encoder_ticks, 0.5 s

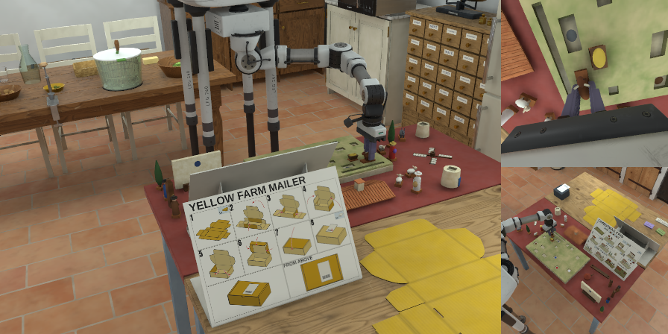R joints -68 90 96 89 89 84 72, 752 229 52, 0 -1 -100, -100 4 0, 17. Torso joints 638. Base. Camera 2059 -751 847, -82 33 -46, 40 92 -5
1271,3073,3145,3056,3064,3000,2867,17,638,0,0,2048

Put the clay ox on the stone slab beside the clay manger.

1271,3070,3148,3055,3067,2997,2867,30,638,0,0,2048
